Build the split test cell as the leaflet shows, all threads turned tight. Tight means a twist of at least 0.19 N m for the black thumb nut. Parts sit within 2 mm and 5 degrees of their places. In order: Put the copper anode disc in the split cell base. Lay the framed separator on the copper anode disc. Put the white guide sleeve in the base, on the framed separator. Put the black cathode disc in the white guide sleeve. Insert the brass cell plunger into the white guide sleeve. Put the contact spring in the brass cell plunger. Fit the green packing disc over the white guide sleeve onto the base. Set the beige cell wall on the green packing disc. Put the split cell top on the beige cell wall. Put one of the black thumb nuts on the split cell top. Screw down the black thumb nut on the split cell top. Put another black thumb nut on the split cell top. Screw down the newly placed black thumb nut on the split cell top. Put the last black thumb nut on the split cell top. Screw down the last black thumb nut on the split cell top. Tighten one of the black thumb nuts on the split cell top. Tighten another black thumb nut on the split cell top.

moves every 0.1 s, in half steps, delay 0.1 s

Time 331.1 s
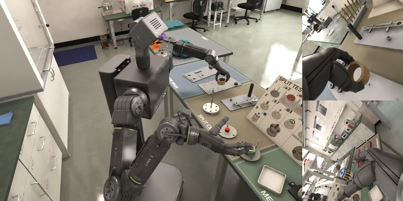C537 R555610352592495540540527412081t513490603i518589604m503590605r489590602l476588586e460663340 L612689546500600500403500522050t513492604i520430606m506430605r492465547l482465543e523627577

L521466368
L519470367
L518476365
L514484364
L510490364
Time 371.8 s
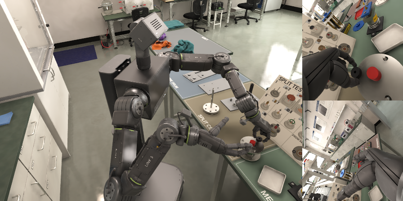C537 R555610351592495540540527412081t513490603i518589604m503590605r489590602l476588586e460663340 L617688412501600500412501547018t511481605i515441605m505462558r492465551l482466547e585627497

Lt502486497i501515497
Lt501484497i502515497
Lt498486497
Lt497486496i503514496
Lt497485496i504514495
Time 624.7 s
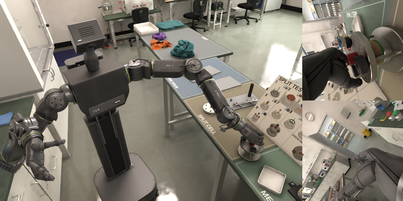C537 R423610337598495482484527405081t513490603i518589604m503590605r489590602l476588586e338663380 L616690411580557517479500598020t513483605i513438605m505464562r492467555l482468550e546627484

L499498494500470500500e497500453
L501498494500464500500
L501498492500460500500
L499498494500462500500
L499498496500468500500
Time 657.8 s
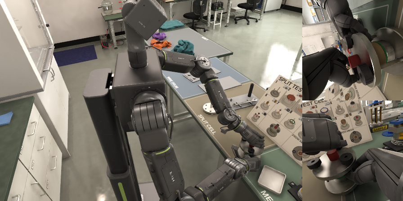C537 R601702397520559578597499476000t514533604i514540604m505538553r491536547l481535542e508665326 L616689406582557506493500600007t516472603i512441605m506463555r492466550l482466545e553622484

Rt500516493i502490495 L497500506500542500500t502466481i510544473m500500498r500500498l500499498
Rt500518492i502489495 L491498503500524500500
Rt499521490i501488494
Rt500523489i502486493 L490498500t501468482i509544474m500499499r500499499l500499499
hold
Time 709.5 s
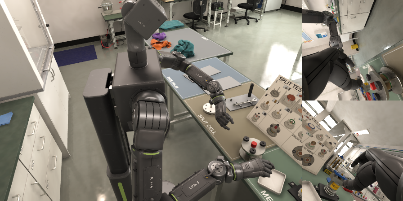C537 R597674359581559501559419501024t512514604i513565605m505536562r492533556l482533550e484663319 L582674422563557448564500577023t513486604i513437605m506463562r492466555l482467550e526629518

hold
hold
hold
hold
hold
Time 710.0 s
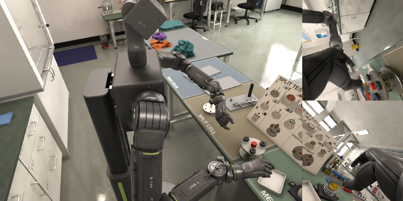C537 R597674359581559501559419501024t512514604i513565605m505536562r492533556l482533550e484663319 L582674422563557448564500577023t513486604i513437605m506463562r492466555l482467550e526629518

hold
hold
hold
hold
hold
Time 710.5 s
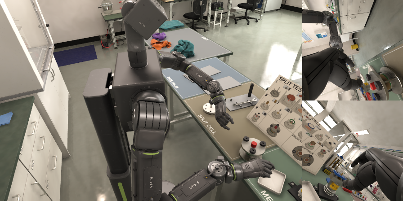C537 R597674359581559501559419501024t512514604i513565605m505536562r492533556l482533550e484663319 L582674422563557448564500577023t513486604i513437605m506463562r492466555l482467550e526629518

done
